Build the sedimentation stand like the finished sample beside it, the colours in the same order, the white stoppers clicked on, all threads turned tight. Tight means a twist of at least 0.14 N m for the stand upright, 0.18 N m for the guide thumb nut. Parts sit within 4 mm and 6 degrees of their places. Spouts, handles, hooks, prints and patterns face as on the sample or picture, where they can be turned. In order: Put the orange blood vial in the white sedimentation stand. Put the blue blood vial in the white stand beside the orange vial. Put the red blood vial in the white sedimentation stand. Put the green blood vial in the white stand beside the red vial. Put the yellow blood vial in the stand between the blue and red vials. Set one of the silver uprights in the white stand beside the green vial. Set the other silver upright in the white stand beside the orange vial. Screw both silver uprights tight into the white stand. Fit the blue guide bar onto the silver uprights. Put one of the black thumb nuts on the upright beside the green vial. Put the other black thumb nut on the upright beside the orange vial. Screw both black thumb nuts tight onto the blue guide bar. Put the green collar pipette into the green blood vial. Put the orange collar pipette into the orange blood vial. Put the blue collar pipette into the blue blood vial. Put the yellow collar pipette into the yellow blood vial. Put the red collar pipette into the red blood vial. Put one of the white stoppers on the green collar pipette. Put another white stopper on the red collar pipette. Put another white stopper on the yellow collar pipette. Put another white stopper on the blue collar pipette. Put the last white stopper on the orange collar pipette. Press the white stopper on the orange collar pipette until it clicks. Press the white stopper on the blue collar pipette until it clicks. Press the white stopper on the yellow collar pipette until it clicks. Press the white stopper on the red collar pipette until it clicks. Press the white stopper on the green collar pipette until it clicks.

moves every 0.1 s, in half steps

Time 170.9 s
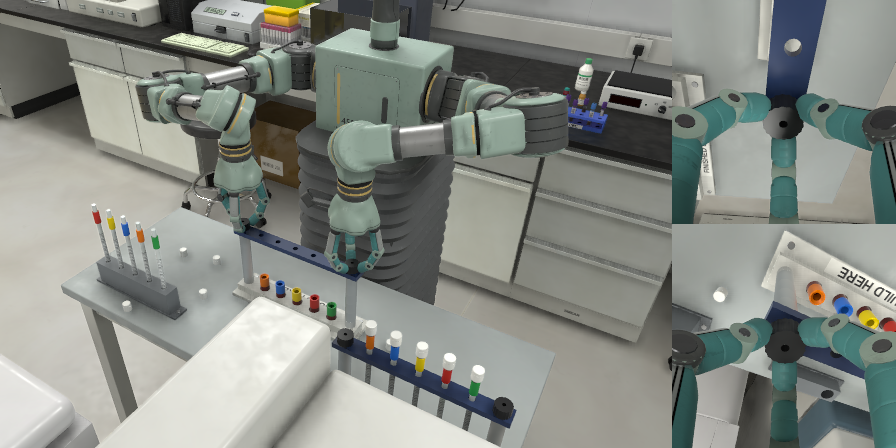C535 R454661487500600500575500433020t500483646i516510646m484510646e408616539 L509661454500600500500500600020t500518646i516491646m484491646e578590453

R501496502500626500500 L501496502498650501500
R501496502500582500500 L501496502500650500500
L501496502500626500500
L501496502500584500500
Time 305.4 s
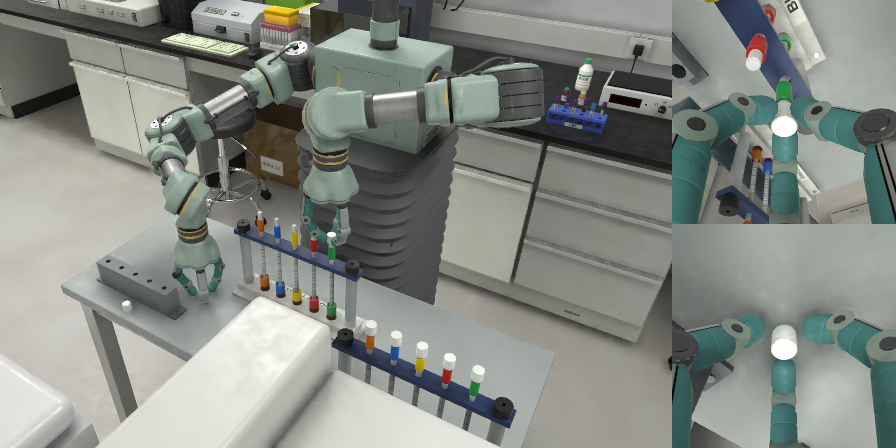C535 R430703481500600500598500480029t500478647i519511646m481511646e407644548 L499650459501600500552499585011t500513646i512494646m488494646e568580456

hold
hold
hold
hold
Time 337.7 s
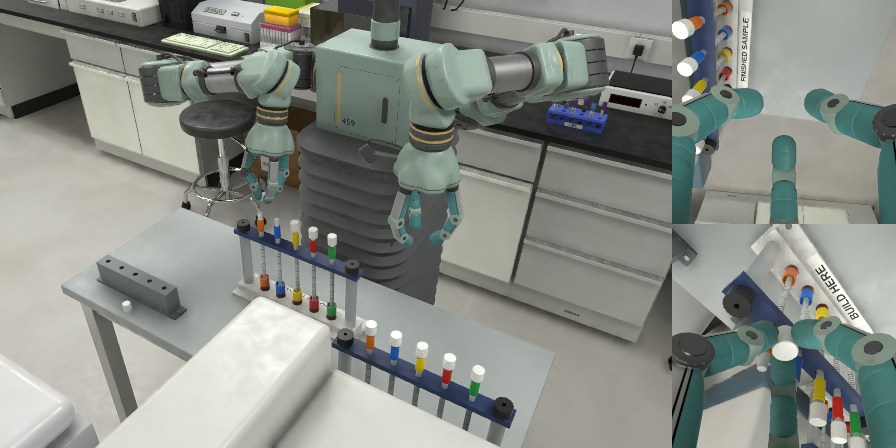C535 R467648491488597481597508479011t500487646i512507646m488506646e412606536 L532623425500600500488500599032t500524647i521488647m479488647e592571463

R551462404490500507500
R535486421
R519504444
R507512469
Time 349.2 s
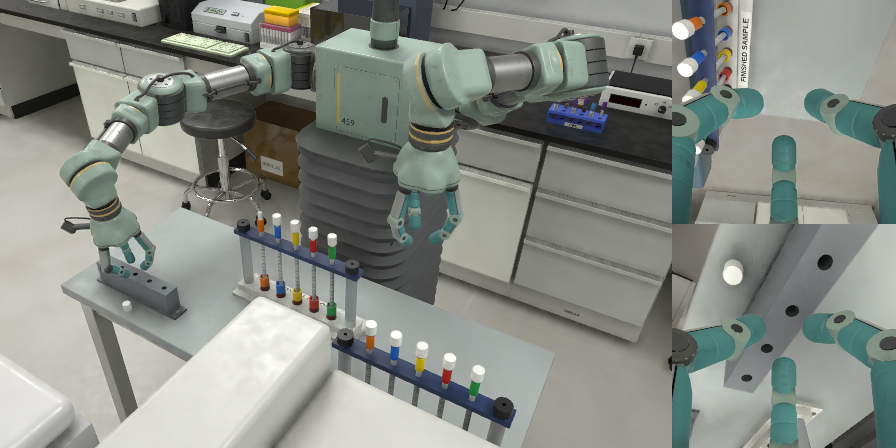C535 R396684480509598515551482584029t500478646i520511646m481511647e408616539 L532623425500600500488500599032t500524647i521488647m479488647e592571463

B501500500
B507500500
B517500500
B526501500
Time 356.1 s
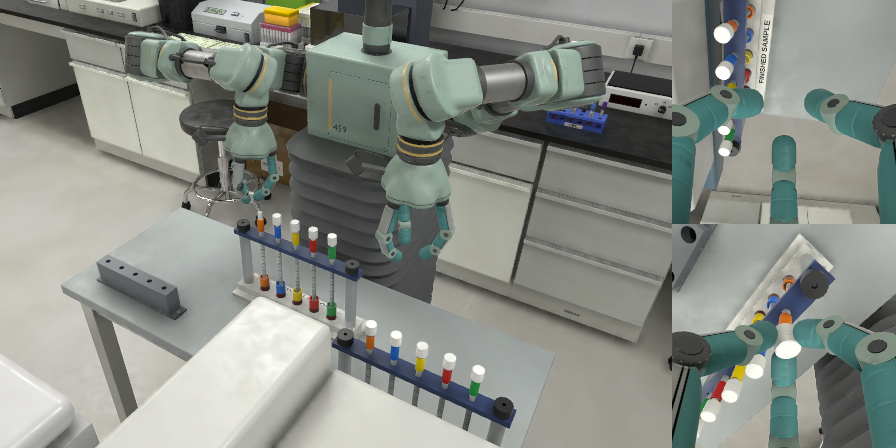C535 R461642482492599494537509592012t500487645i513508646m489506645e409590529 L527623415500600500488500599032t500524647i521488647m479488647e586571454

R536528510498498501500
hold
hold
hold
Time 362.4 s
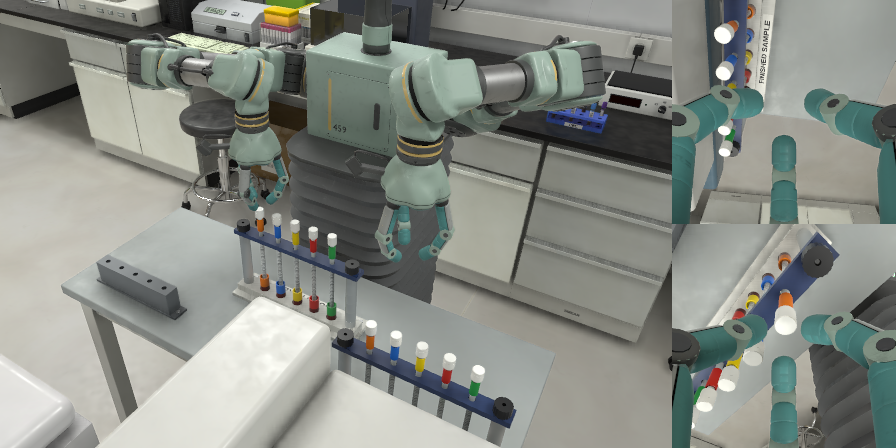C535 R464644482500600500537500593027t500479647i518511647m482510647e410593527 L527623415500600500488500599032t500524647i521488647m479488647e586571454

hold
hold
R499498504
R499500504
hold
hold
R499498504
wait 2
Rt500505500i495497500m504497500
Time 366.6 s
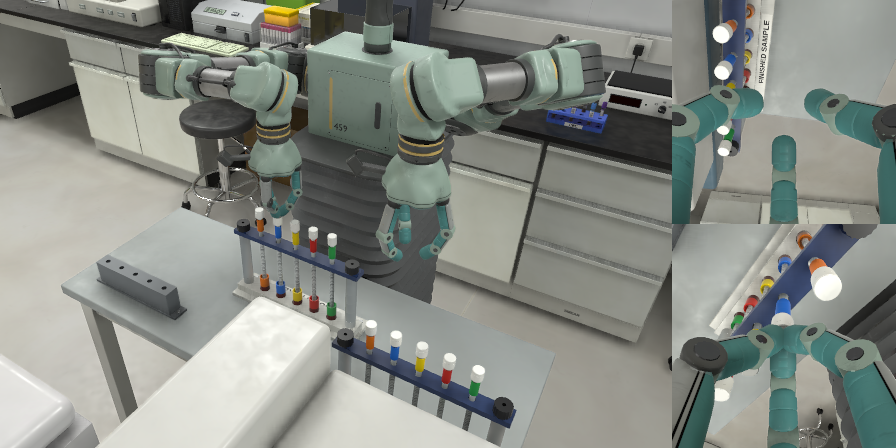C535 R473647477500600499537501593000t500493646i505503646m494503646e417595519 L527623416500600500488500599032t500524647i521488647m479488647e586571453

R549474469
R567484464t500514492i482489487
R557502475m518490488
R531526491
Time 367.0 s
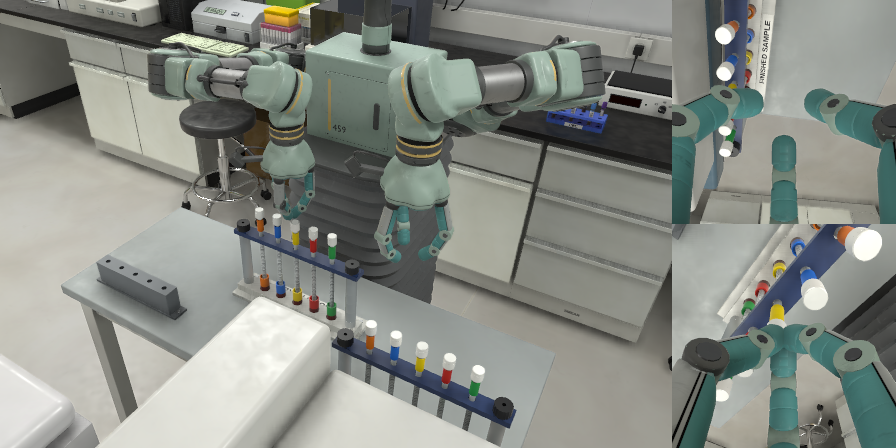C535 R481645471500600500537500593000t500493647i505503647m494503647e425593514 L527623415500600500488500599032t500524647i521488647m479488647e587571454

R509546502
R497548505
R495546506i482490488
hold
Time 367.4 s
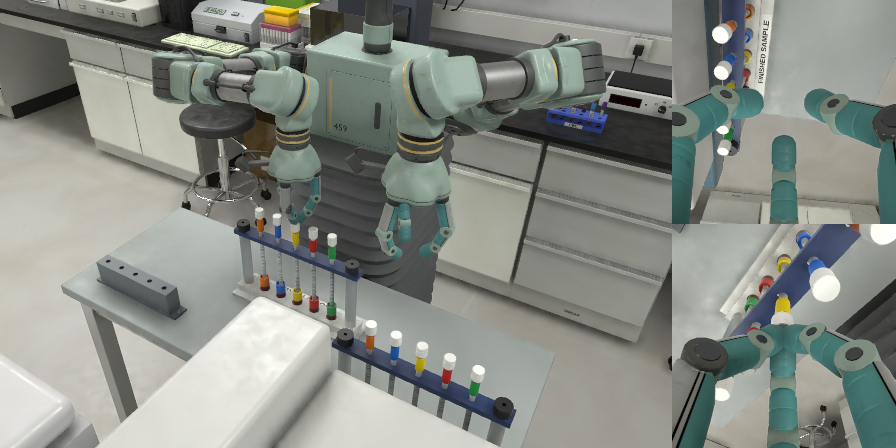C535 R482647471500600498537502593000t500493646i505503646m494502647e425595513 L527622416500600500488500599032t500524647i521488647m479488647e586571454

hold
R496526501
R496492499
R496476499
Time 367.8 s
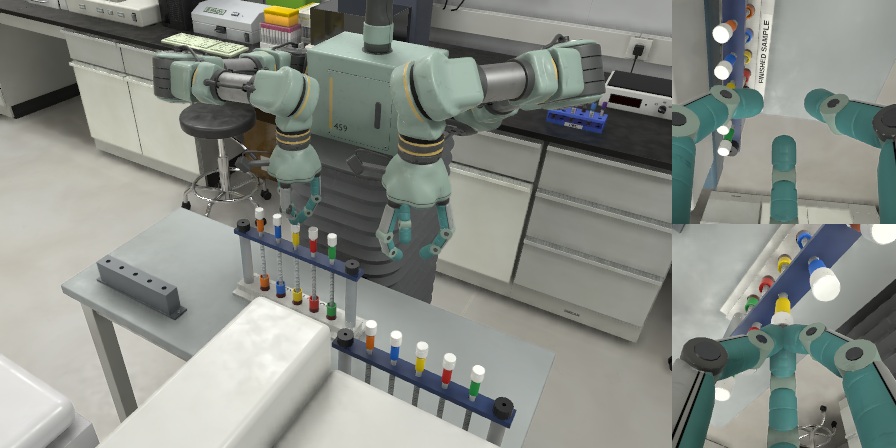C535 R482647471500600499537501593000t500493646i505503647m494502647e426595513 L527623416500600500488500599032t500524647i521488647m479488647e586571453

R496474501
hold
hold
hold
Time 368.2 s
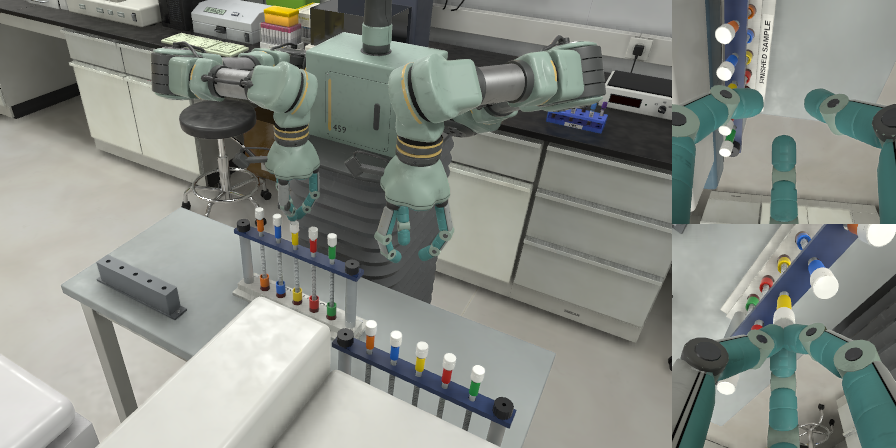C535 R482644471500600500537500593000t500493646i505503647m494503647e426592513 L527623415500600500488500599032t500524647i521488647m479488647e587571454

hold
hold
hold
Rt500508496i489494494m511495494
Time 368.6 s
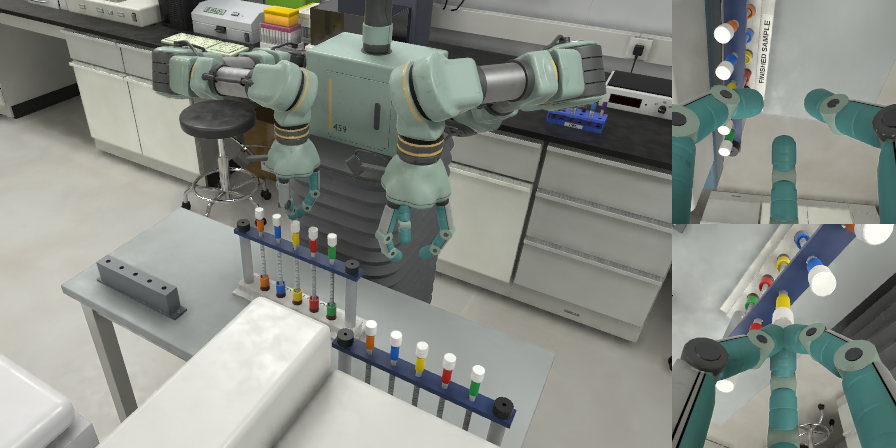C535 R482644471500600500537500593000t500493646i505503647m494503647e426592513 L527623415500600500488500599032t500524647i521488647m479488647e586571454

R501496502t500503498i495497497m505497497
R501496502
Rm505497497
Rm505497497
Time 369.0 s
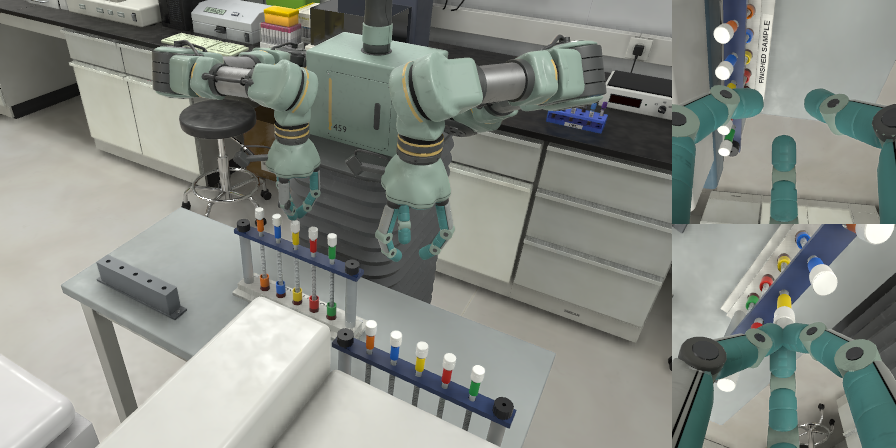C535 R482644471500600500537500593000t500492647i506503647m493503647e426592513 L527623415500600500488500599032t500524647i521488647m479488647e587571454

hold
hold
R532500480
R562502461
R563512461i495496497
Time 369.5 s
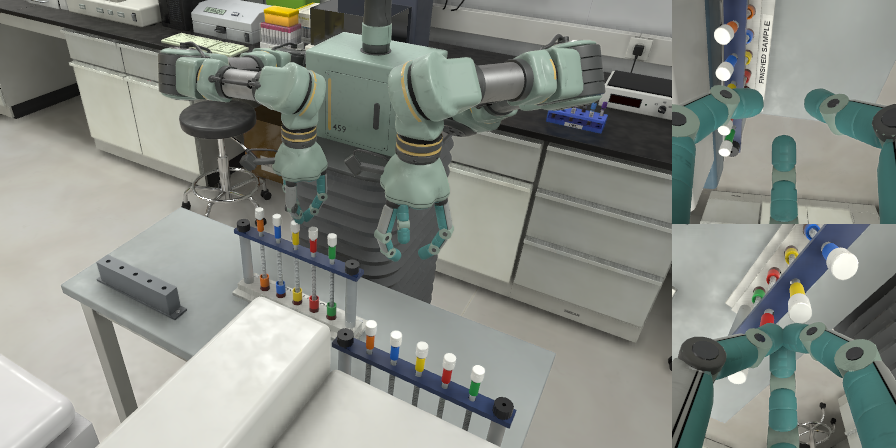C535 R487644467500600500537500593000t500492647i506503647m493503647e430592511 L527623416500600500488500599032t500524647i521488647m479488647e587571454

R543524475
R517540493i495497497m505497497e508540485
R502550506
R496546509t500504498m504498497
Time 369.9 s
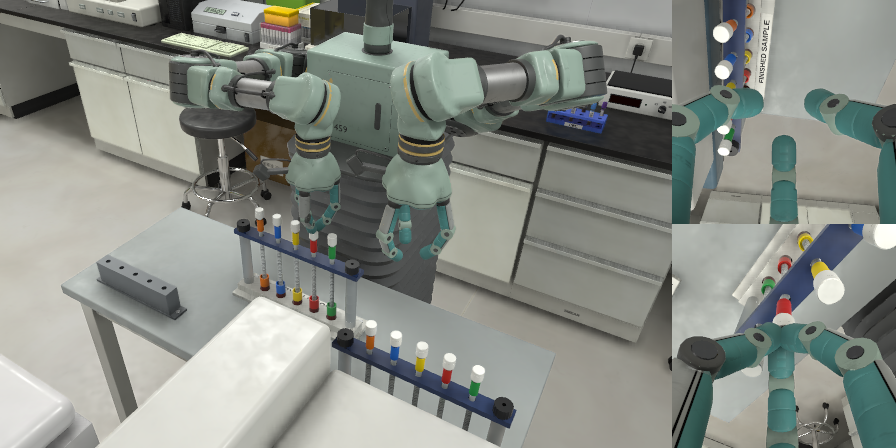C535 R491647465500600499537501593000t500491647i506501646m493501646e435595508 L527622416500600500488500599032t500524647i521488647m479488647e586571454

hold
R496542501t500509496i490495495m510496495
R496536499t500514493i484492491m516492491
R496506499t500515492i483491490m517492490
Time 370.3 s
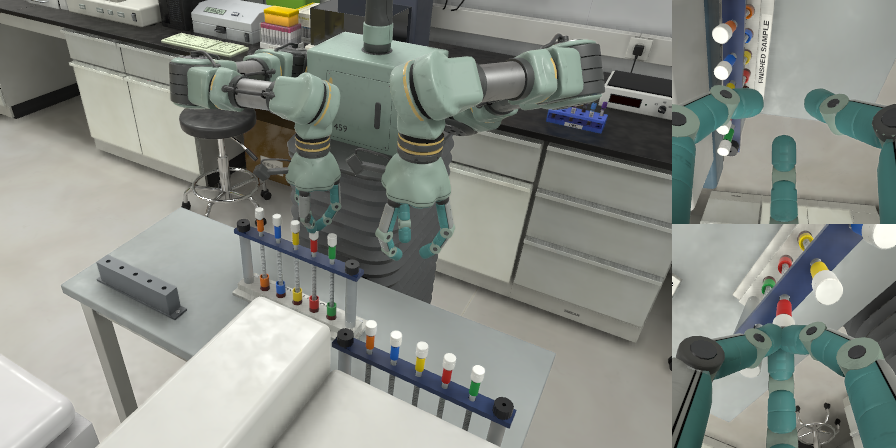C535 R491647465500600499537501593000t500492646i505502645m493501645e435596507 L527622416500600500488500599032t500524647i521488647m479488647e586571453

R501478496t500515493
R532472480
R561476466
R564492471i482490488m518491489
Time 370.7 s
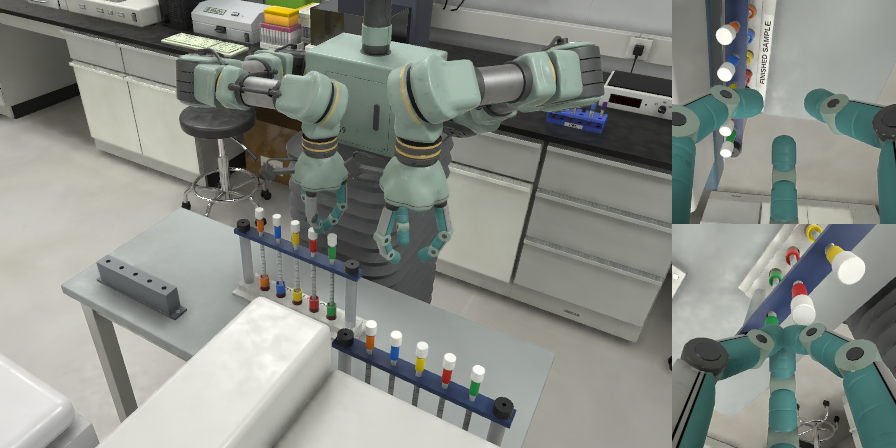C535 R495645461500600500537500593000t500493647i505503646m494502646e439593506 L527623415500600500488500599032t500524647i521488647m479488647e586571454

R543514483
R516536497
R501550504i482490488
R495546506
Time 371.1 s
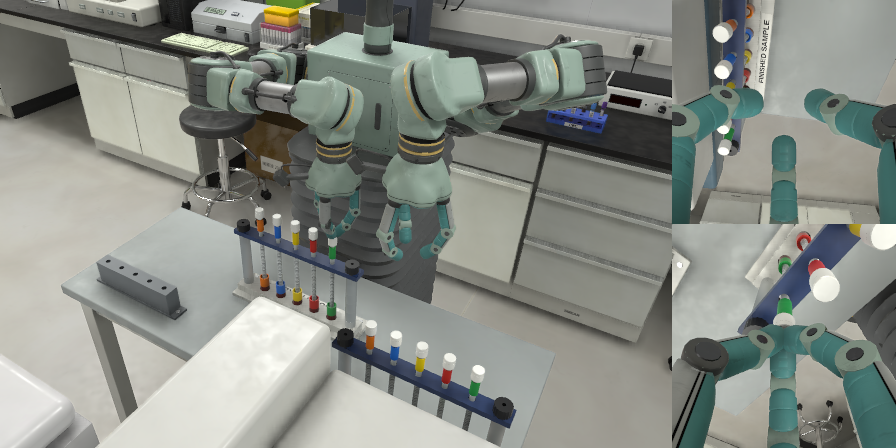C535 R500647460500600499537501593000t500493646i505503646m494503646e444594504 L527622416500600500488500599032t500524647i521488647m479488647e586571454

hold
hold
R499538502
R498510501
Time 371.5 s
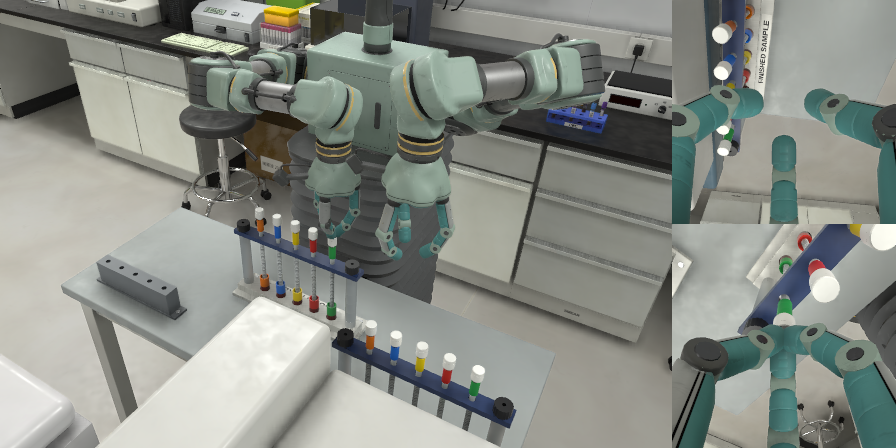C535 R500647460500600498537502593000t500493646i505503646m494503646e444595503 L527622416500600500488500599032t500524647i521488647m479488647e586571453

R498500499500500500500
hold
hold
hold
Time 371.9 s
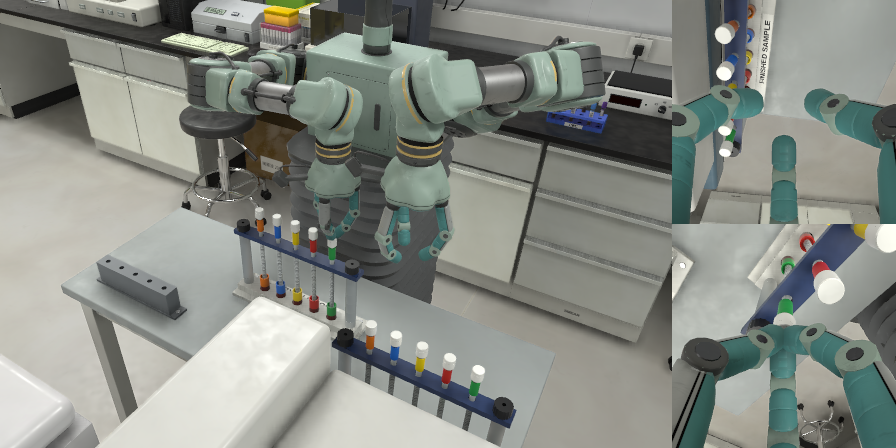C535 R499647459500600498537501593000t500493647i505503646m494503646e444594504 L527623415500600500488500599032t500524647i521488647m479488647e586571454

hold
R499486504
R499472504
R499470502
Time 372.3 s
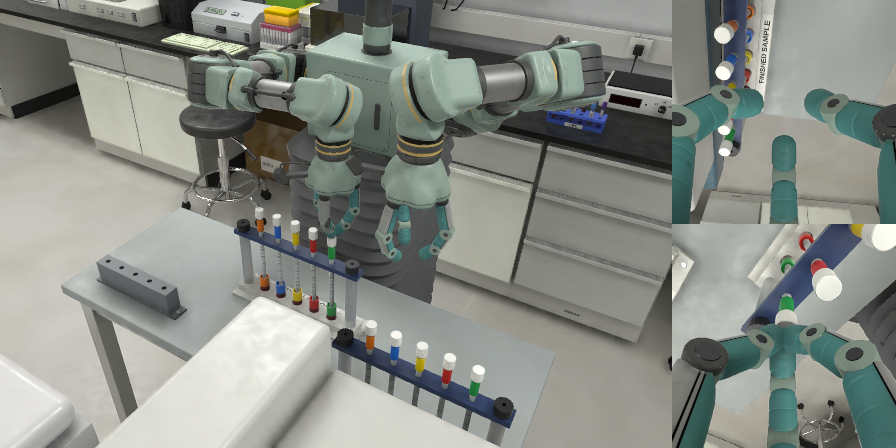C535 R499645459500600498537501593000t500493647i505503647m494503646e444593504 L527623415500600500488500599032t500524647i521488647m479488647e586571454

R499478504t500514492
hold
hold
hold
hold
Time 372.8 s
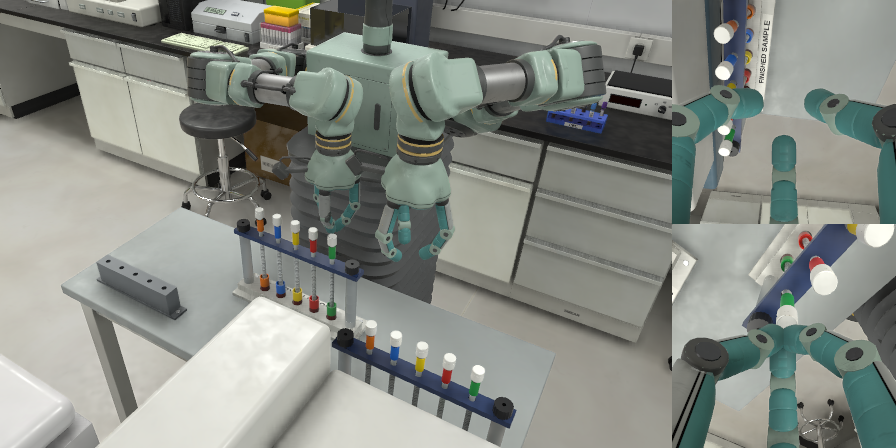C535 R499643459500600498537502593000t500493647i505503647m494503646e445591504 L527623415500600500488500599032t500524647i521488647m479488647e586571454

R487488520500504500500t500511493i485491490m515492490
R475480543500508500500t500498497i499499496m501500496
R455474576500518500500t500483500i515508500m486508500
R440474601500528500500t500479500i520511500m481512500
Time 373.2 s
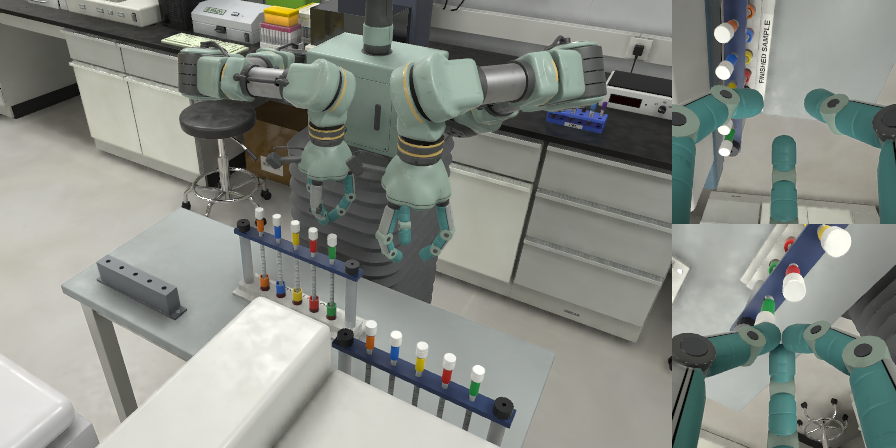C535 R495641466500600498542502591011t500484646i510505645m489505645e440590506 L527623415500600500488500599032t500524647i521488647m479488647e586571454

R428478617502534499500m483511502
R424480624502538499500
R424484624502538499500t500498500e402516562
R424486626502540499500
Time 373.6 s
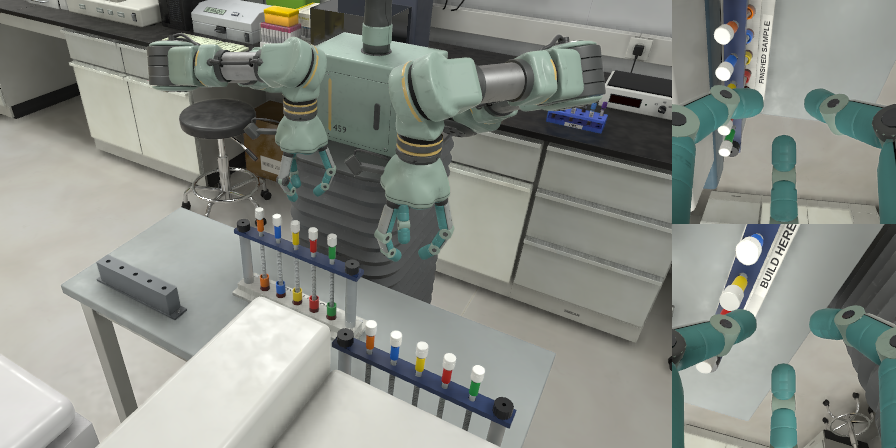C535 R484638484500600498559501581041t500471646i525513646m475514647e424590516 L527623416500600500488500599032t500524647i521488647m479488647e586571454

R424486626502538499500i500501500m500501500
R424488626502538499500
R423490627502538499500
R424492624502538499500
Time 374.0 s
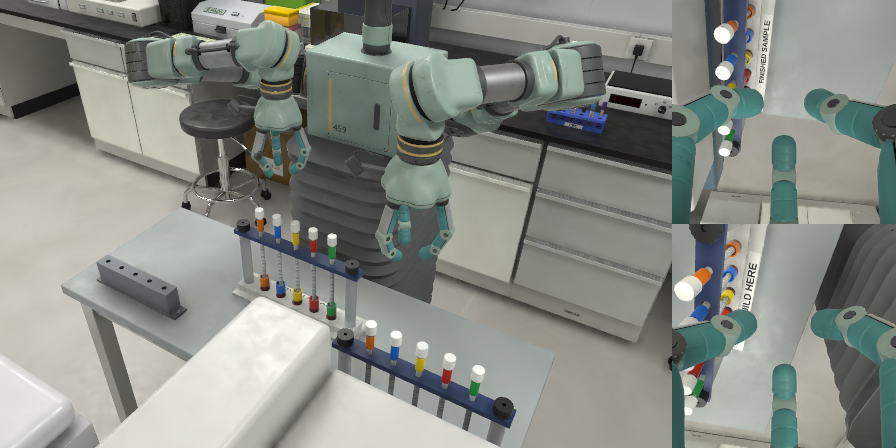C535 R472636503500600499575501567041t500471646i525514646m476515647e410593527 L527623415500600500488500599032t500524647i521488647m479488647e586571454

R428496617502536501500
R437500606502532501500m500499500
R451506583502522501500
R464508563
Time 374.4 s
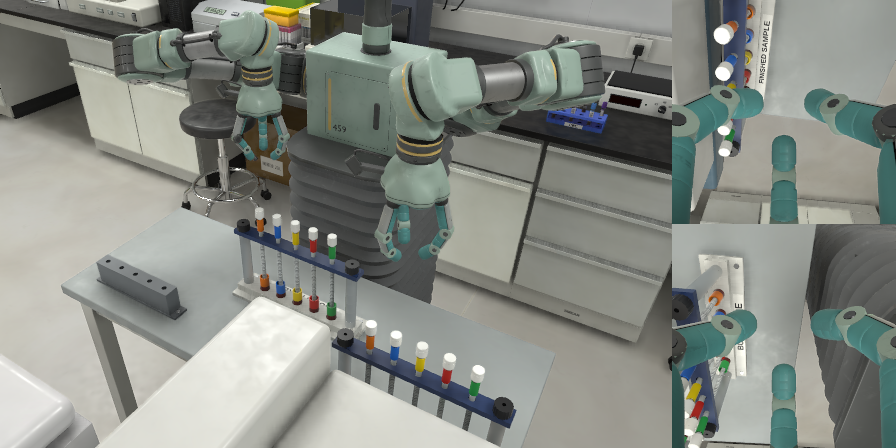C535 R462637519500600499584501554041t500471646i525514646m475514647e399595540 L527623416500600500488500599032t500524647i521488647m479488647e586571454

R480508537502506499500
R489504520
hold
hold
